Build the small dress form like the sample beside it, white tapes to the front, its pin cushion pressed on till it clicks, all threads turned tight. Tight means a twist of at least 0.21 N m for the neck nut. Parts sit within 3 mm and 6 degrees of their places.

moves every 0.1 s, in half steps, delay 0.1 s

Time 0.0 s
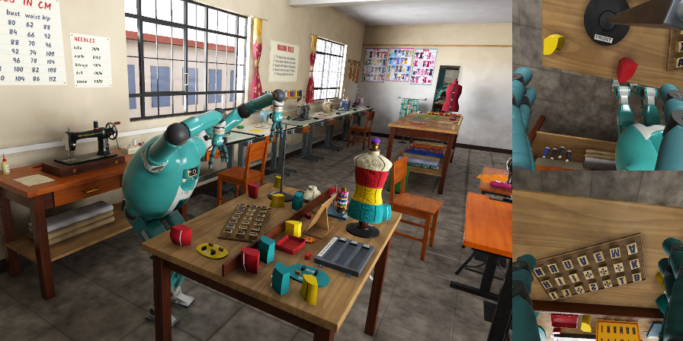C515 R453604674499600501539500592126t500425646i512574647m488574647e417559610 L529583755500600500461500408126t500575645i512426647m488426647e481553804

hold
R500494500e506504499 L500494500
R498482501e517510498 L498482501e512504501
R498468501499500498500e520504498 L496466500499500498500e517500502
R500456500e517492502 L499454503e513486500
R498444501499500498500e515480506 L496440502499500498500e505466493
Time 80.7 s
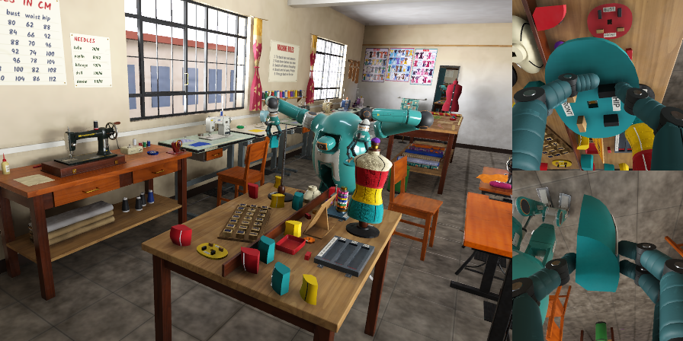C515 R531598837512598516421500561039t500472645i512527646m488529646e527545902 L640598713492599490580501441031t500526645i512493640m488461647e719543713

B525474567
B523476560
B520480552
B515484542
B511488530
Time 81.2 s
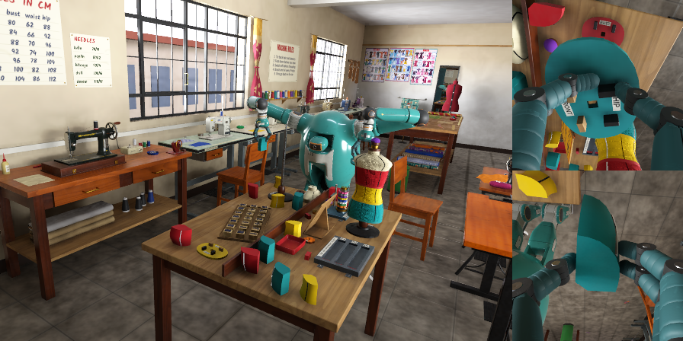C515 R511598810508598519409500540039t500472645i512527646m488529646e492545872 L647598717495599489592500462031t500526645i512493640m488461647e724543735

B506493517
hold
hold
L487488505500502500500 B500500500
L466474509500504500500
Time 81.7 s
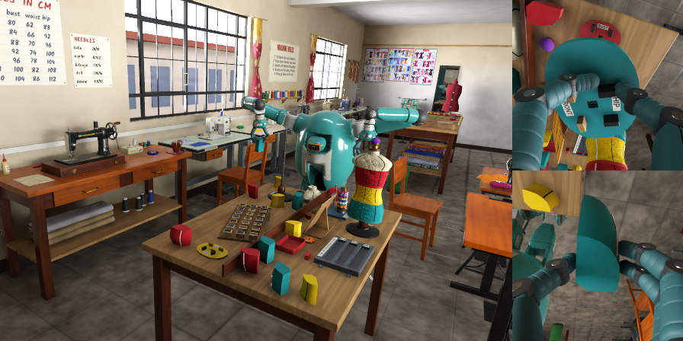C515 R508598803507598519406500535039t500472645i512527646m488529646e485545864 L649598718495599488595501467031t500526645i512493640m488461647e725543741

L438460514500506500500
L421448519500508500500
L409438524500510500500
L403432525499510503500
L399432526499510503500e383468441
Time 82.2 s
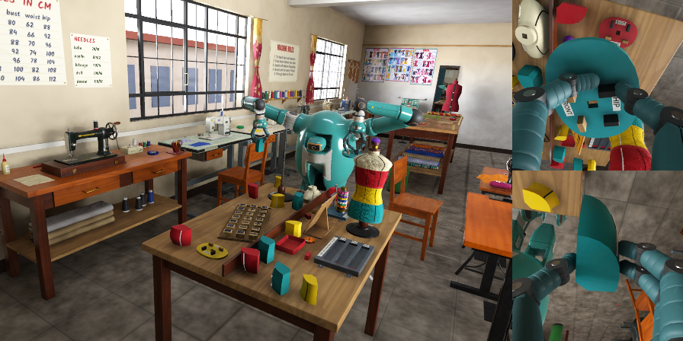C515 R508598803507598519406500535039t500472645i512527646m488529646e485545864 L632586722495599489592500462031t500526645i512493640m488461647e709541724

L399430526500512500500e385462455
L399430526500512500500e384460469
L402434526501510502500
L400430527499510503500
L402434526499512503500e398452512
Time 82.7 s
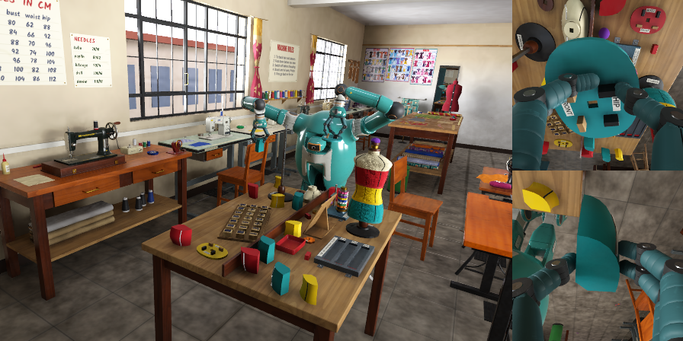C515 R508598803507598519406500535039t500472645i512527646m488529646e485545864 L605567729493599489588501453031t500526645i512493640m488461647e677532713

L400434524499512503500e407444528
L399432526499510503500e407442539
L397440527500510500500e408446548
L394448529499512503500e402458551
L387460530499512503500
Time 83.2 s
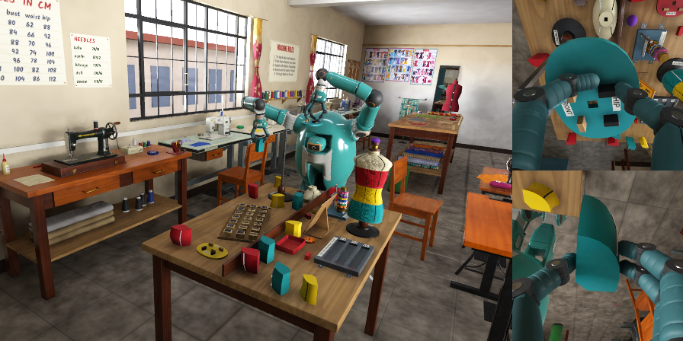C515 R508598803507598519406500535039t500472645i512527646m488529646e485545864 L577550736491599491583502444031t500526645i512493640m488461647e649517722

L385476529499512503500
L382498529499512503500
L385514529499510503500
L393526527499510503500e409518559
L407530523499508503500e423520558
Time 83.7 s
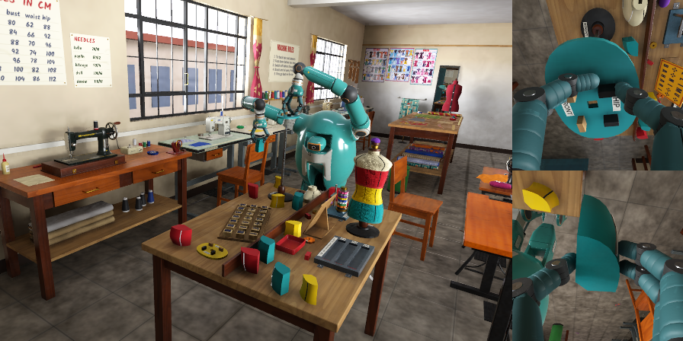C515 R508598803507598519406500535039t500472645i512527646m488529646e485545864 L546545744490599492576502435031t500526645i512493640m488461647e619516737

L430524516499506503500e442520547
L453516512499504503500e459516534
L477510504e481508516
hold
hold
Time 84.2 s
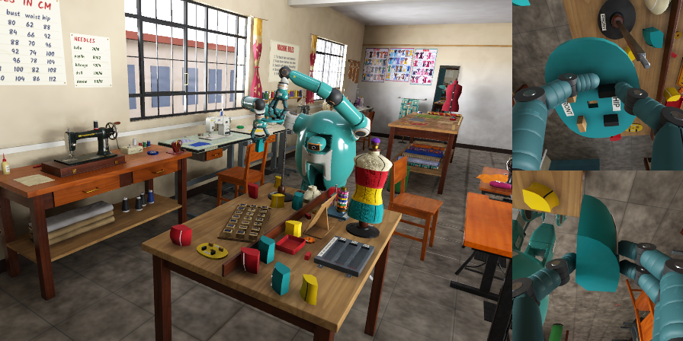C515 R508598803507598519406500535039t500472645i512527646m488529646e485545864 L529551749488599492572503431031t500526645i512493640m488461647e605521748

hold
L515502498
L531506493498502501500
L545506489
L556508488499500498500
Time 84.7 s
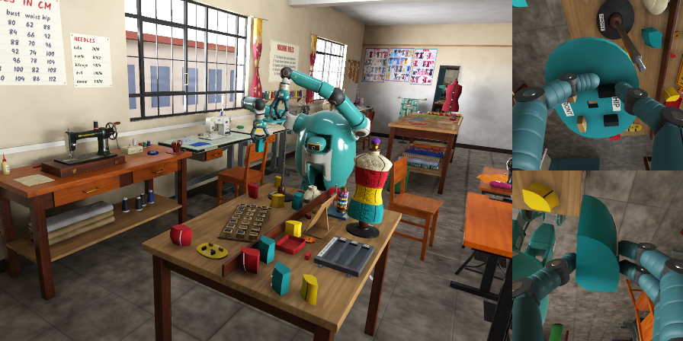C515 R508598803507598519406500535039t500472645i512527646m488529646e485545864 L532552748488599491572503431031t500526645i512493640m488461647e608520744

L561510489499500498500
L558510491497500499500
L546508491e542492473
L534508494499500498500
L517512497
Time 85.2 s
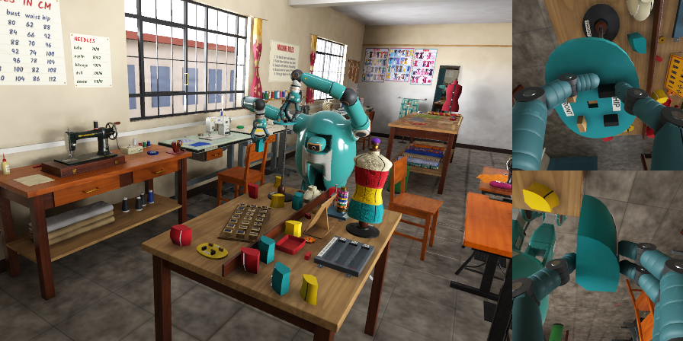C515 R508598803507598519406500535039t500472645i512527646m488529646e485545864 L546554745488599489572501431031t500526645i512493640m488461647e622519732

L504520500
L500522500
L500522500
L500520500
L500518500
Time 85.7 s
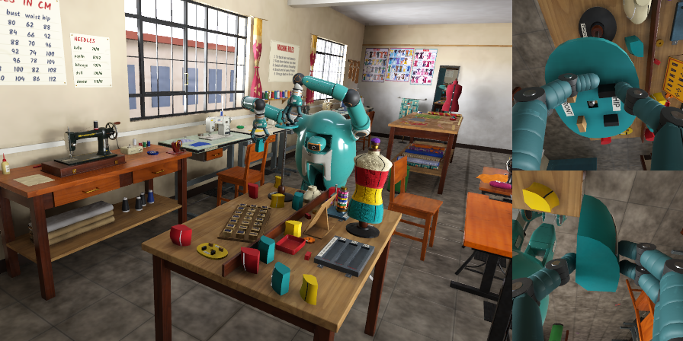C515 R508598803507598519406500535039t500472645i512527646m488529646e485545864 L549559745488599489572501430031t500526645i512493640m488461647e624520729

L500512500
hold
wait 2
L500502500t500469485m500539489
L498506501
L497508502
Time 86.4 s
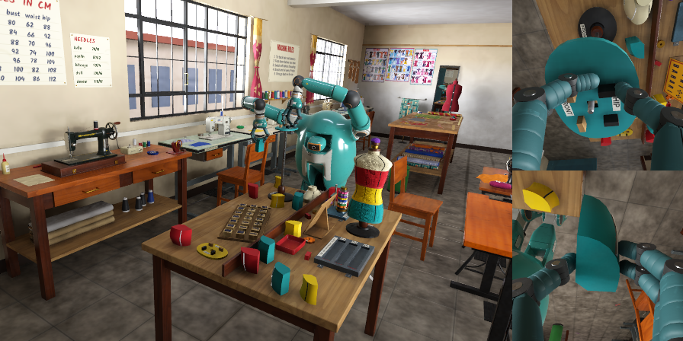C515 R508598803507598519406500535039t500472645i512527646m488529646e485545864 L549562745488599489572501430031t500526645i512493640m488461647e624522728

L498508501
L500506500
L500504500
L500504500
L500504500
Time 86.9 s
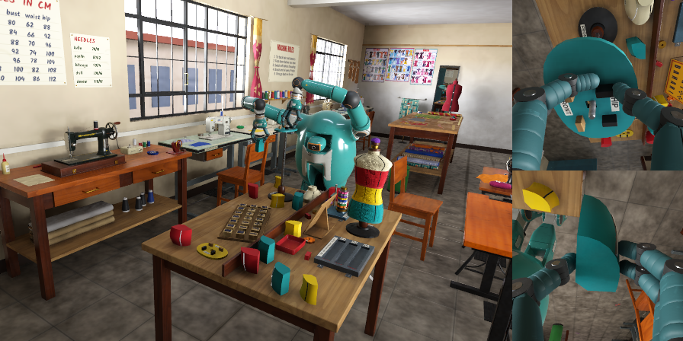C515 R508598803507598519406500535039t500472645i512527646m488529646e485545864 L548564745488599489572501430030t500523644i512493640m488459648e624522728

L500504500
L500506500
L500510500
L500512500
L499498498
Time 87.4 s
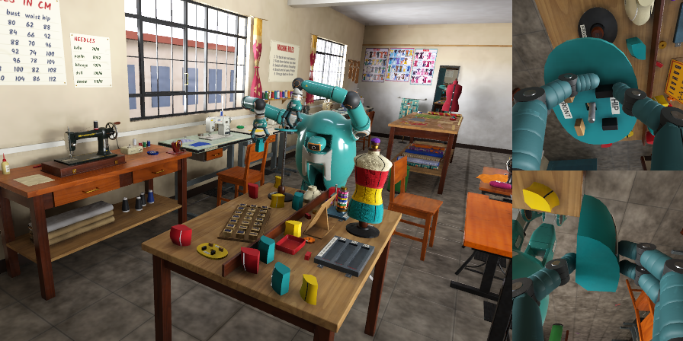C515 R508598803507598519406500535039t500472645i512527646m488529646e485545864 L549565746488599489572501430030t500523643i512493640m488458648e624523727

hold
L497498499
hold
hold
L497494499
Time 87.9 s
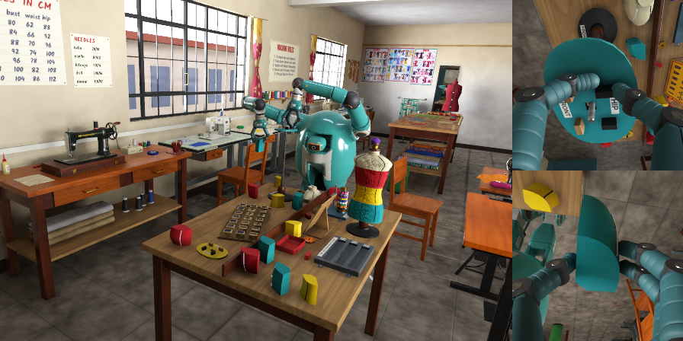C515 R508598803507598519406500535039t500472645i512527646m488529646e485545864 L549565745489599489572501430030t500523643i512493640m488458648e624523727

L498488501
L500486500
L500486500
L500490500
hold
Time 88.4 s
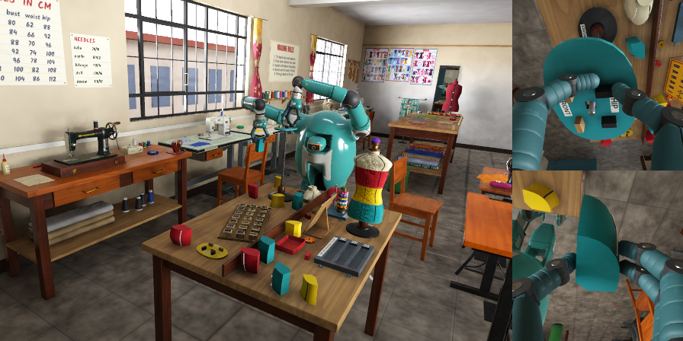C515 R508598803507598519406500535039t500472645i512527646m488529646e485545864 L548562745489599489572501431030t500523643i512493640m488458648e624522728

hold
hold
L503502501503500501500
L505504497507502503500
L507506496509502504500
L505508497
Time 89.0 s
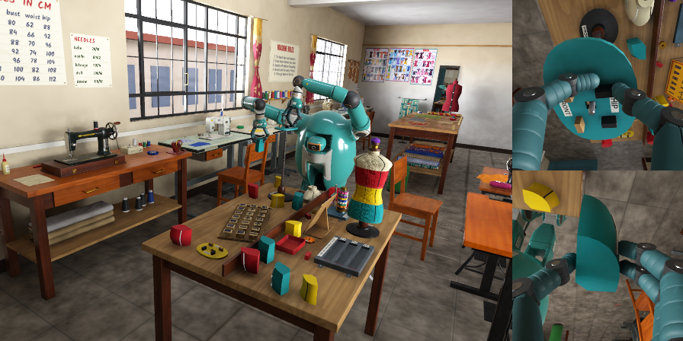C515 R508598803507598519406500535039t500472645i512527646m488529646e485545864 L549562745488599492571503430030t500523643i512493640m488458648e625523727

L502510499
L498508501
L498506501
L500504500
L502506499
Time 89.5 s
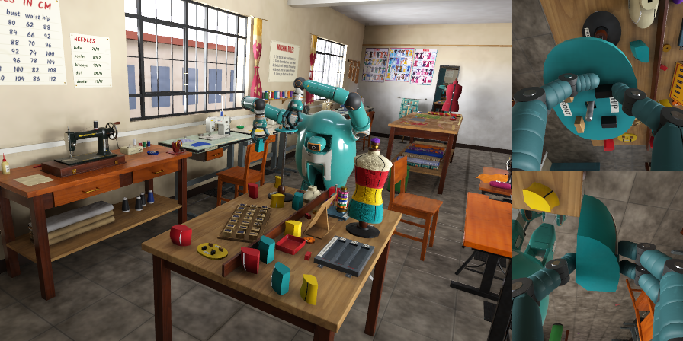C515 R508598803507598519406500535039t500472645i512527646m488529646e485545864 L549564745487599494571505430030t500523643i512493640m488458648e626524725

L500506500
L500508500
L500510500
L499508498
L500504500
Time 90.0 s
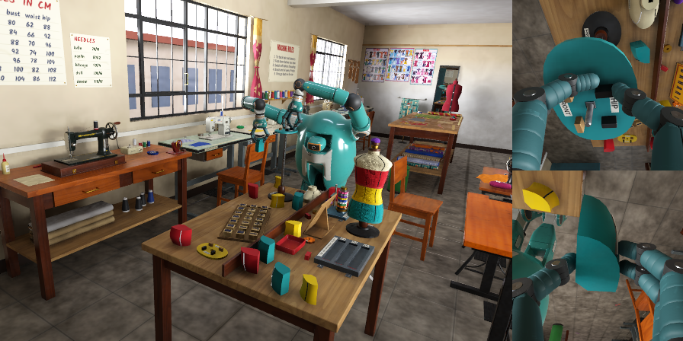C515 R508598803507598519406500535039t500472645i512527646m488529646e485545864 L549566745487599494571505430030t500523643i512493640m488458648e626525725

hold
hold
hold
L502508499
L500522500
L499532498
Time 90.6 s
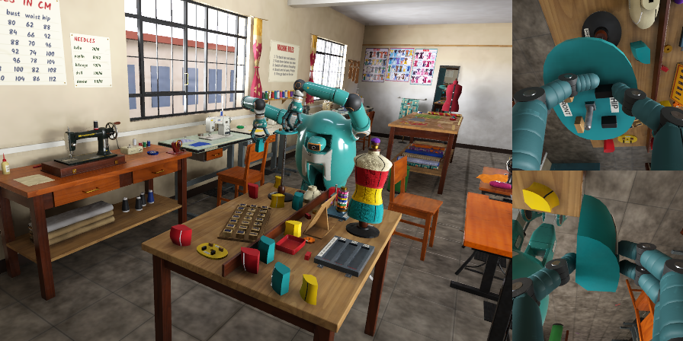C515 R508598803507598519406500535039t500472645i512527646m488529646e485545864 L549568745487599494571505430030t500523643i512493640m488458648e626526724

L500536500
L500538500
L500540500
L500538500
L500540500
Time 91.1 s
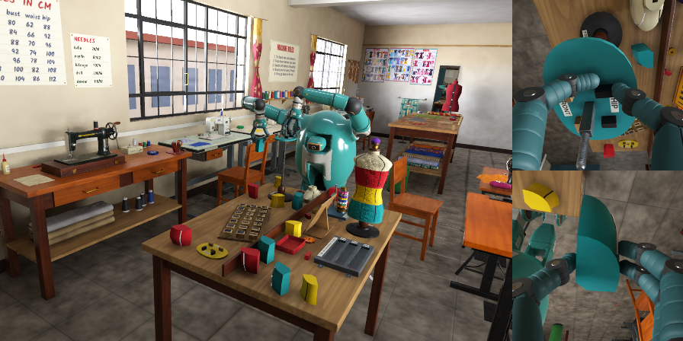C515 R508598803507598519406500535039t500472645i512527646m488529646e485545864 L549577745487599494571505430030t500523643i512493640m488458648e626530721

L500538500
L500540500
L500538500
L500538500
L500538500
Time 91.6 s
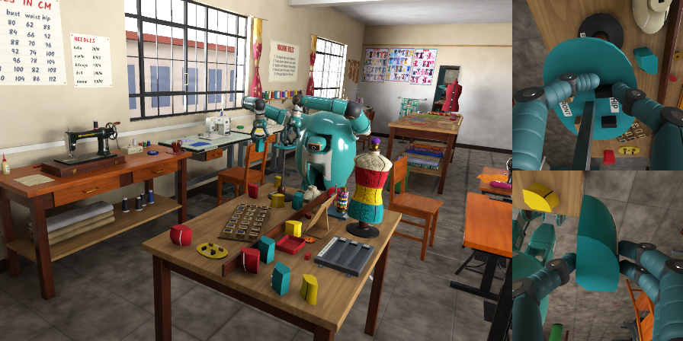C515 R508598803507598519406500535039t500472645i512527646m488529646e485545864 L549588745487599494571505430030t500523643i512493640m488458648e625536719

L500538500
L500538500
L499538498
L500540500
L500540500
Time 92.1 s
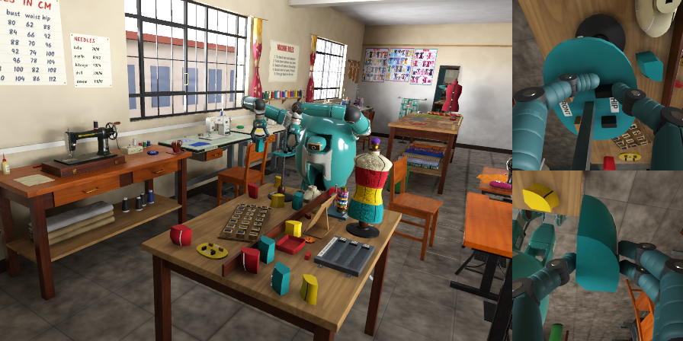C515 R508598803507598519406500535039t500472645i512527646m488529646e485545864 L549599745487599494571505430030t500523643i512493640m488458648e624541717

L500538500
L500538500
L500538500
L500540500
L500538500
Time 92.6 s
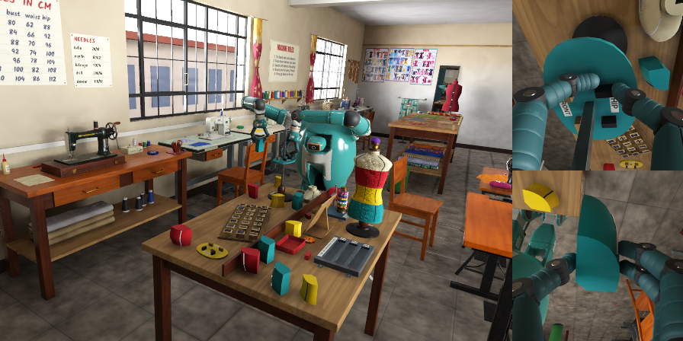C515 R508598803507598519406500535039t500472645i512527646m488529646e485545864 L549610745487599494571505430030t500523643i512493640m488458648e624547715

L500538500
L500538500
L500538500
L500538500
L500538500
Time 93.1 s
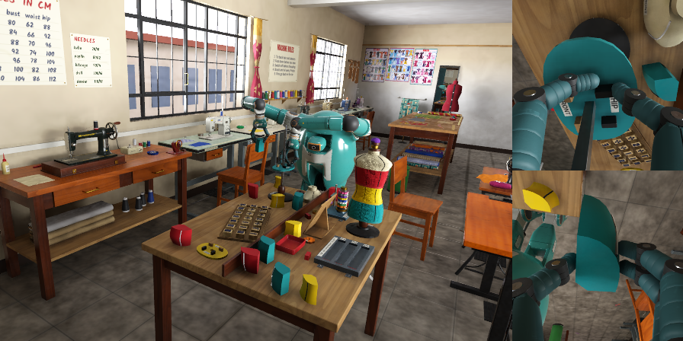C515 R508598803507598519406500535039t500472645i512527646m488529646e485545864 L549620745487599494571505430030t500523643i512493640m488458648e623553714

L500540500
L500538500
L500538500499498498500
L500538500
L500540500500500500500
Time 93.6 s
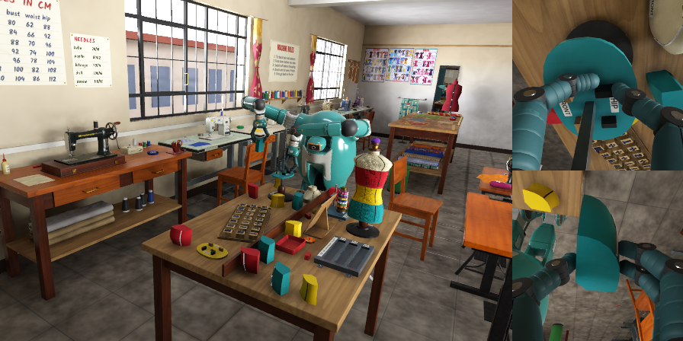C515 R508598803507598519406500535039t500472645i512527646m488529646e485545864 L549631745487599494571505430030t500523643i512493640m488458648e621559714

L499540498
L499538498
L500538500
L500536500
L500536500
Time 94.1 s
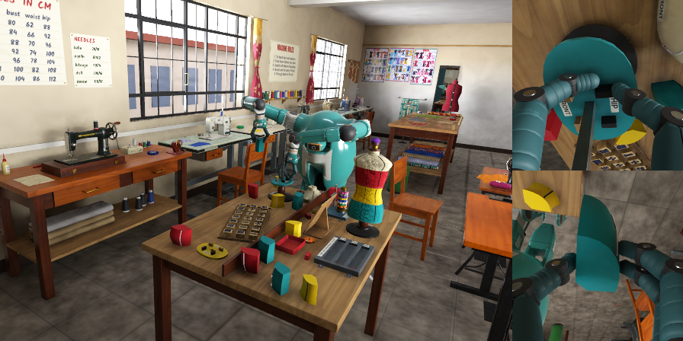C515 R508598803507598519406500535039t500472645i512527646m488529646e485545864 L549642745488599494571505430030t500523643i512493640m488458648e620566714

L500526500
L500512500
hold
hold
R500508481 Lt500479491m500533493
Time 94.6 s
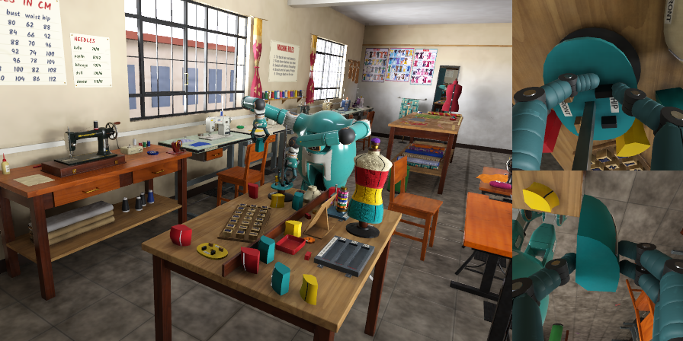C515 R508598803507598519406500535039t500472645i512527646m488529646e485545864 L549647745487599494571505430030t500523643i512493640m488458648e620570714

R503516459 Lt500493498m500512499
R503526431 Lt500501500i500499500m500499500
R504534409 Lt500502500i500498500m500498500
R505540392499500503500 Lt500503500i500496500m500497500
R507540386 L500498500t500504500i500495501m500497500
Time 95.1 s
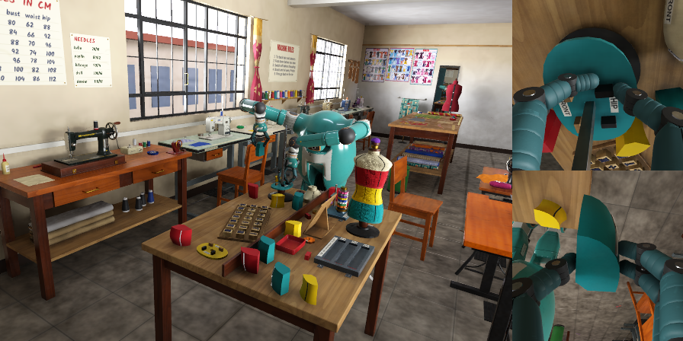C515 R509604789507598520406500535039t500472645i512527646m488529646e481549849 L549647745488599494571505430033t500524643i512493640m488455648e620570714

R509542383499502503500 L501482502t500515501i500477505m500491499
R512542383e518526387 L505464504t500517502i500474506m500493500
R517542385 L515456514t500512501i500477504m500497499
R525540385 L528454520500496500500i500485502
R534536389499500503500 L555456514502470499500t500502500i500491501m500502499
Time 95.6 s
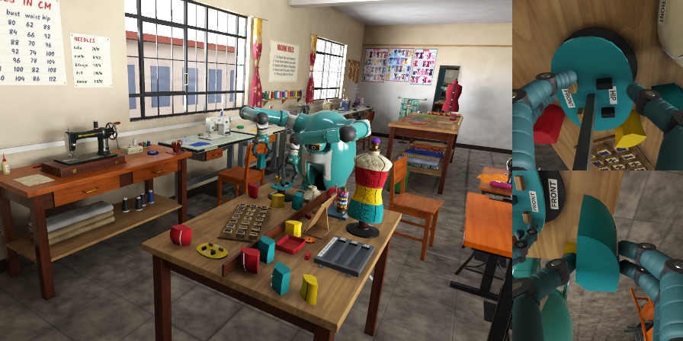C515 R511615758506598520407498536039t500472645i512527646m488529646e484557817 L551641746487599494571505430065t500541645i512468646m488448647e621566714

R543532397 L580454497502440496500i500494501m500504500e549460480
R549530422 L597456479502416496500m500505500e566458474
R547526451 L603456466505402497500m500506500e581462472
R543524479 L608456463505394497500m500506500e594466474
R536516497 L609454460505392497500e604464482
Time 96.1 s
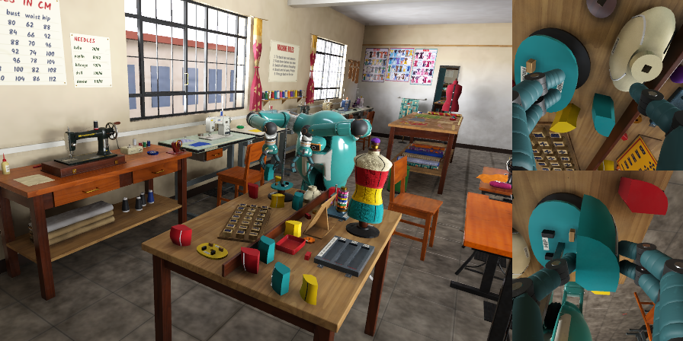C515 R523625735505598521407497536039t500472645i512527646m488529646e497564794 L572629744494599490598504481069t500542645i512459647m488454647e636556708

R521508504 L609456460505394497500e610464490
L611456459506392499500e623464499
L609456460504392500500
L609456460504394502500
L610458462504394502500
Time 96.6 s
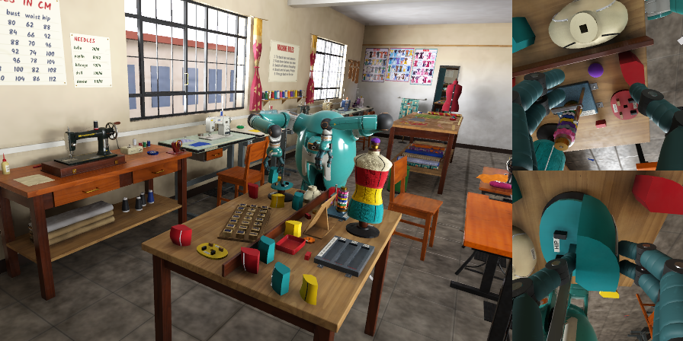C515 R528627735505598520407497536039t500472645i512527646m488529646e498565793 L602616734503600494568503573067t500542645i512459647m488457647e668546706

L610456462504394502500
L609456460504394502500
L607458461502396503500
L601460463501402502500
L593462468499412503500
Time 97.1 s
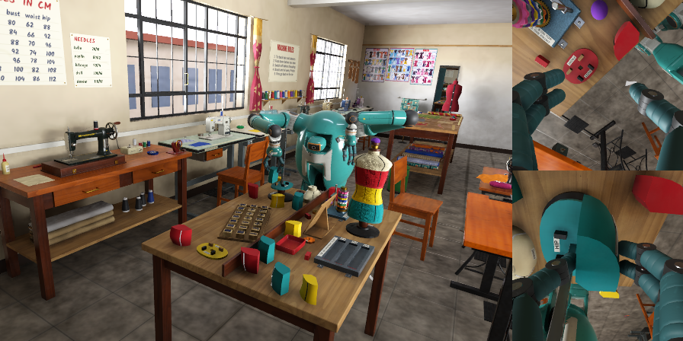C515 R528627735505598520407497536039t500472645i512527646m488529646e498565793 L632605723502600500476500597067t500542645i512459647m488458647e706542722

L569472475499432503500
L546480484500454500500
L523492491499478498500
L507498496
L499500498500500500500
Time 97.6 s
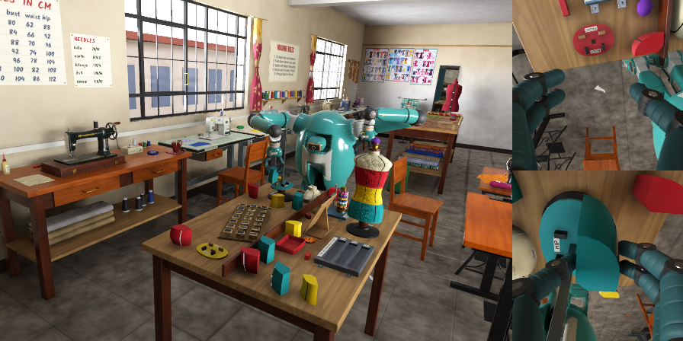C515 R528627735505598520407497536039t500472645i512527646m488529646e498565793 L649598718500600500428500570067t500542645i512459647m488458647e721543736

hold
R501500502 L500500500
R504502502
R507504503500502500500
R509504504
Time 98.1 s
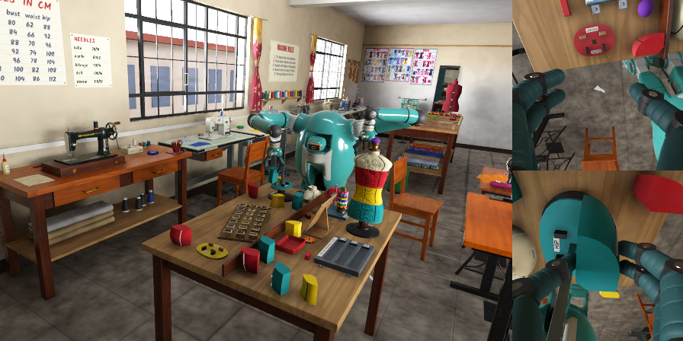C515 R528627735505598520407497536039t500472645i512527646m488529646e498565793 L649598718500600500428500570067t500542645i512459647m488458647e721543736

R511504503
R511504503
R509504504502502499500
R509504504
R508504502
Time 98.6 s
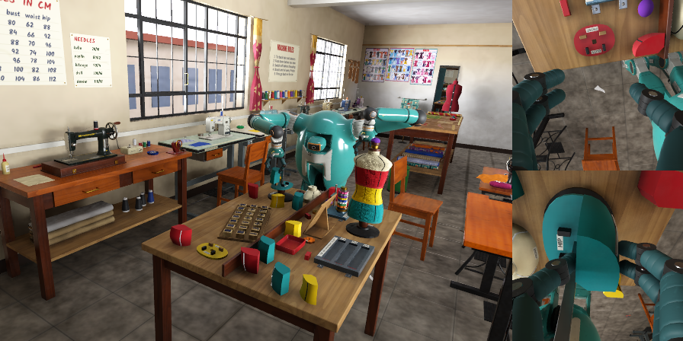C515 R531628736505598520407497537039t500472645i512527646m488529646e498566792 L649598718500600500428500570067t500542645i512459647m488458647e721543736

R507506503499502498500
R504508502
R501508502
R500510500
R500510500
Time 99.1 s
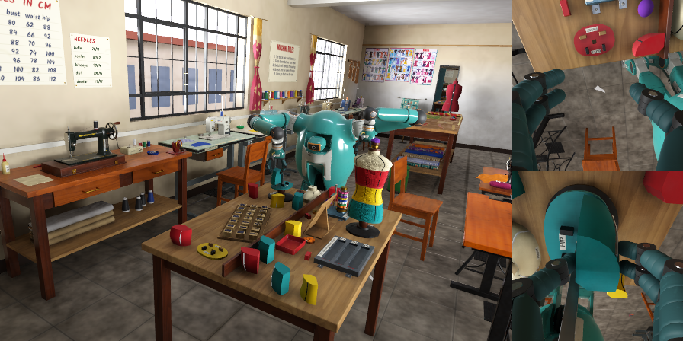C515 R532630737506598520408498538039t500472645i512527646m488529646e498567793 L649598718500600500428500570067t500542645i512459647m488458647e721543736

R500510500
R500510500
R500512500
R500510500
R500510500
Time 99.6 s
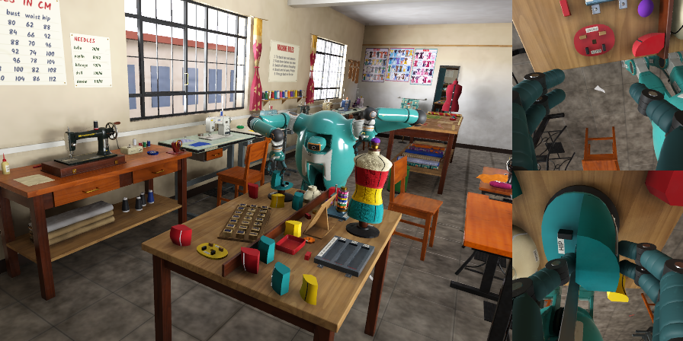C515 R532633737506598520408498538039t500472645i512527646m488529646e498569793 L649598718500600500428500570067t500542645i512459647m488458647e721543736

hold
R500500500
hold
hold
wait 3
Rt500512497i500491498m500488497 L482508497502498499500
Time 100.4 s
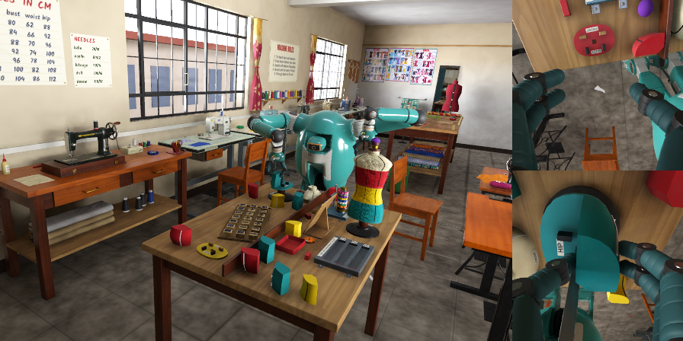C515 R532634737506598520408498538039t500473645i512527646m488529646e498569792 L649598718500600500428500570067t500542645i512459647m488458647e721543736

Rt500505499i500497499m500495499 L460518491502494499500
Rt500499500i500501500m500501500 L433532486502490496500
Rt500498500i500502500m500502500 L415542483504486495500
Rt500497500i500503500m500503500 L399550479505484497500
R500496500t500496500i500504500m500504500 L392550479505484497500
